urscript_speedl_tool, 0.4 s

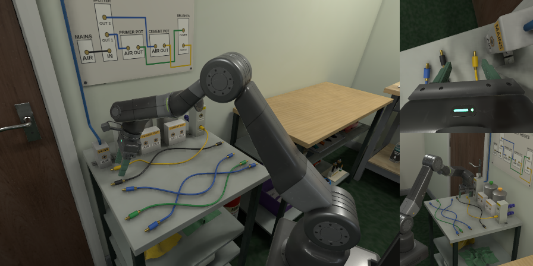R -275 528 681, -34 92 -17, -44 0 90, 73. Camera 1398, 2 48 88, 100 -4 0

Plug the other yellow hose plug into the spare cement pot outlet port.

speedl(in_tool([-0.010, -0.001, 0.030, -0.02, -0.03, 0.05]), a=5)
rq_move(179)
